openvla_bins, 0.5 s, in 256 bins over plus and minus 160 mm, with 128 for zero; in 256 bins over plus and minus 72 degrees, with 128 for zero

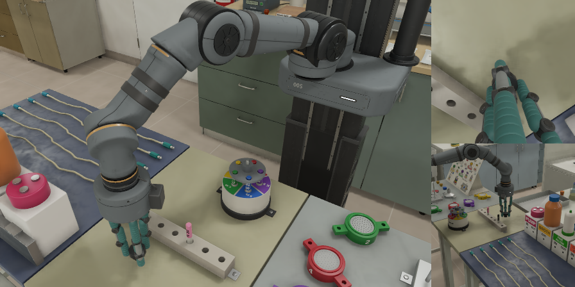R -165 227 733, 1 82 58, -57 48 -66, 34. Camera 657, -1 -81 -59

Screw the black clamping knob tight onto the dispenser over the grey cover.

180 65 133 128 115 118 47
